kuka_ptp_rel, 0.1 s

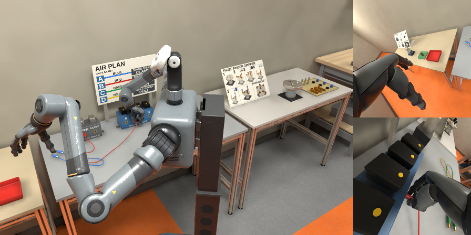R joints 45 97 -80 85 -91 75 -31, 377 -549 58, 19 10 -98, -82 -53 -21, 7, tips 16 34 123, 25 58 125, 6 57 125, -13 42 57. L joints 42 56 1 126 61 -115 42, 515 277 443, 0 0 -100, -100 0 0, 96, tips 17 13 122, 29 -106 123, 6 -107 125, -18 -107 121. Torso joints 746. Base. Camera -78 1034 1075, 10 -85 -52, -99 -11 0

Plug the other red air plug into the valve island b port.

R: PTP_REL {A1 0.11, A2 -0.33, A3 0.08, A4 -0.58, A5 0.01, A6 0.18, A7 -0.27}
R: GRIP(0.0)
